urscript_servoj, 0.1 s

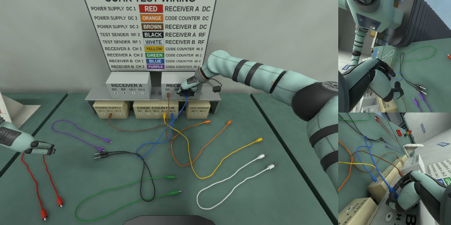R joints 90 43 -78 64 136 -62 -49, 630 -77 153, 23 0 -97, -1 100 0, 2, tips 17 28 90, 15 49 93, 6 38 52. L joints 100 120 -103 122 164 -74 -93, 335 353 200, 32 -13 -94, 35 94 -1, 8, tips 14 -24 90, 15 -55 92, 5 -36 62. Torso joints 229. Base. Head 0 39. Camera 154 2 552, 68 0 -74, 0 -100 0
servoj([1.5768, 0.7542, -1.3564, 1.1223, 2.3749, -1.0895, -0.8546]) # right
rq_move(247) # right
set_thumb([0.017, 0.028, 0.090]) # right
set_index([0.015, 0.049, 0.093]) # right
set_middle([0.006, 0.038, 0.052]) # right
servoj([1.7422, 2.0954, -1.8022, 2.1374, 2.8593, -1.2987, -1.6300]) # left
rq_move(229) # left
set_thumb([0.014, -0.024, 0.090]) # left
set_index([0.015, -0.055, 0.092]) # left
set_middle([0.005, -0.036, 0.062]) # left
set_torso([0.229])
set_base([0.000, 0.000, 0.0000])
set_head([0.0004, 0.6806])

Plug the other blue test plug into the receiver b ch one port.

servoj([1.6077, 0.8908, -1.3673, 1.3649, 2.3344, -1.0487, -0.7314]) # right
rq_move(241) # right
set_thumb([0.018, 0.026, 0.090]) # right
set_index([0.016, 0.051, 0.092]) # right
set_middle([0.006, 0.038, 0.053]) # right
servoj([1.7431, 2.1097, -1.7998, 2.1493, 2.8572, -1.3011, -1.6285]) # left
set_thumb([0.015, -0.025, 0.090]) # left
set_index([0.014, -0.055, 0.092]) # left
set_middle([0.005, -0.036, 0.061]) # left
